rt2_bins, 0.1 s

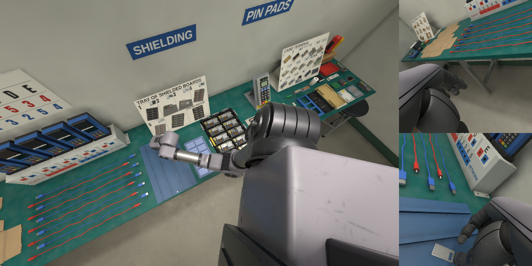R 481 -264 48, 0 -1 -100, 100 -1 0, 4, tips 15 33 125, 22 60 126, 5 44 74, -11 40 66, -27 38 60. L 299 360 194, 0 0 -100, -100 0 0, 96, tips 15 12 123, 26 -105 124, 5 -106 125, -16 -106 122, -40 -102 103. Base. Head -76 66. Camera 174 -58 900, 10 -40 -91, -97 -24 0

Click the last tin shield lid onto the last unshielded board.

0 128 130 123 130 128 128 242 128 128 128 128 128 128 128 128 128 128 128 128 128 128 128 128 128 128 128 128 128 0 128 128 128 128 128 128 128 128 128 128 128 128 128 128 128 128 128 128 128 128
